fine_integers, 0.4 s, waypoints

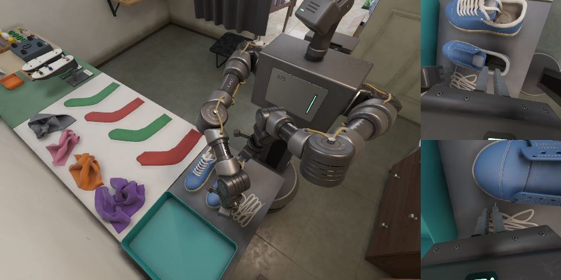R 568 25 38, 0 0 -100, -94 -34 0, 10. L 383 -46 140, 27 -24 -93, -96 -7 -26, 14. Base. Camera 767 147 920, -41 -39 -83, -65 76 -4
56828,2481,3819,25692,-18045,53,1043,38333,-4644,14049,-22133,21319,-5765,1393,0,0,0

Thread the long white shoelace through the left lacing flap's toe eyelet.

55913,1382,2601,22219,-22183,47,1043,38327,-4660,14023,-22159,21295,-5750,1393,1,0,1
